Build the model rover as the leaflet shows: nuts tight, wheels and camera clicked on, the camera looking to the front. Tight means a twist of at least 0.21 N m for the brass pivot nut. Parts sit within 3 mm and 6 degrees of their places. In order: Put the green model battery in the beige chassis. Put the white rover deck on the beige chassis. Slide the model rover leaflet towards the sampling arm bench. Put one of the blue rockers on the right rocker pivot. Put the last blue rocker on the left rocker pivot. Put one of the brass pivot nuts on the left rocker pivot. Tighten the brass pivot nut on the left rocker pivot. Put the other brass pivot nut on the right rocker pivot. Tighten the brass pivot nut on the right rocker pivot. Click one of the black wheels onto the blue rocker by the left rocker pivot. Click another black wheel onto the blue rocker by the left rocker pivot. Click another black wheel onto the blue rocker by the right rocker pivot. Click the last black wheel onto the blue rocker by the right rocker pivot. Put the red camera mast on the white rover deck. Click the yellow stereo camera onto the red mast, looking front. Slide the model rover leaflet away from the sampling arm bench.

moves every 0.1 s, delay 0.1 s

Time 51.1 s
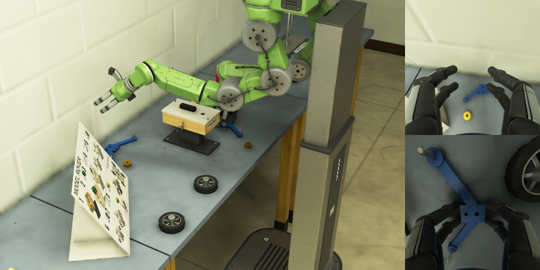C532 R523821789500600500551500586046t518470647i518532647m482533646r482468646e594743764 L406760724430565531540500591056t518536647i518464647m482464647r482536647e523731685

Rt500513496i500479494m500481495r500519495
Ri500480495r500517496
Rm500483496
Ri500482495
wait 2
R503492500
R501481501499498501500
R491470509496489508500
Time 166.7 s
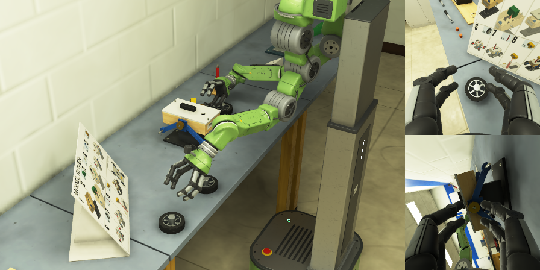C532 R504790791439512422524597496030t519477646i518523646m482523647r482477646e607763806 L476787622437564457444500583064t518541647i518461647m482461647r482539647e568754705

R511480561526515504500 L495539507500506501500t500517500i500482500m500482500r500518500
R510479561528515503500 L496530504500504501500
R509479562528514501500 L498521501500503500500m500494499
R510480562528513500500 L499514500m500498499
R510480561529512499500 L500506500
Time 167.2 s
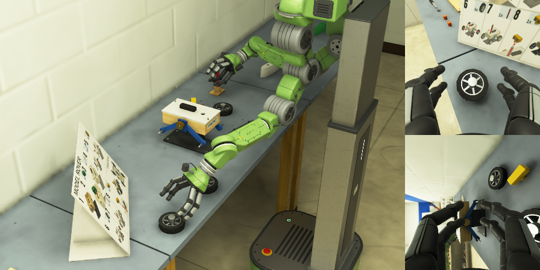C532 R509781823421539453524591535030t519477646i518523646m482523647r482477646e618760804 L473804625433565463451500587103t518560647i518441647m482441647r482559647e568759704

R510480561529512498500
R510479562530512496500
R509479562530511494500
R509480561529510492500
R509480561529510491500
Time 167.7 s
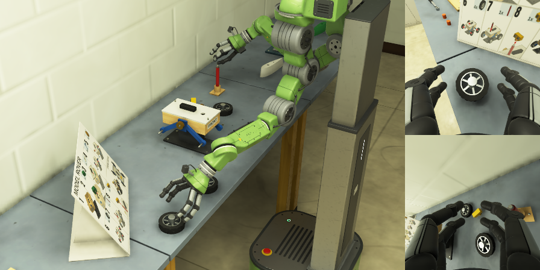C532 R514772856419558495539560570030t519477646i518523646m482523647r482477646e617757806 L473805625433564463451500587104t518560647i518440647m482440647r482560647e567759704

R509480561529509490500
R508480560528509489500
R508483554525508488500
R507486545521507489500
R505488535516506491500
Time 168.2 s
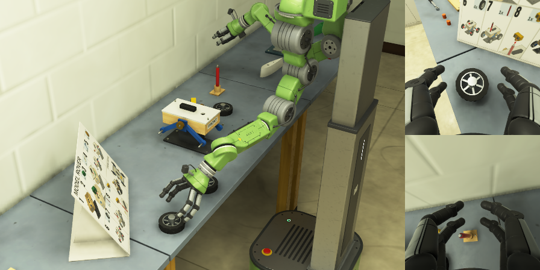C532 R519763887433566535557515581030t519477646i518523646m482523647r482477646e610754814 L473805625433565463451500587104t518560647i518440647m482440647r482560647e567759704

R503491525511504494500
R502495513506502496500
R502498504503501498500
hold
hold
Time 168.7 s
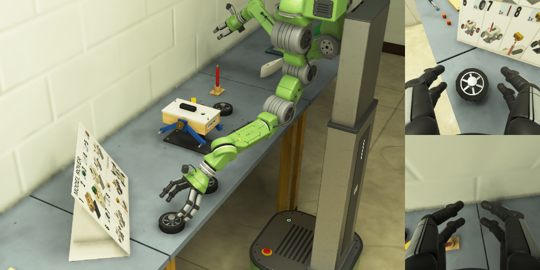C532 R520760896440565547561500579030t519477646i518523646m482523647r482477646e606752818 L473805625433565463451500587104t518560647i518440647m482440647r482560647e567759704

hold
hold
Lt500481500i500515501m500499500r500501500
Lt500480501i500520502
Lt500482500i500520501
R501499500 Lt500491499i500520499
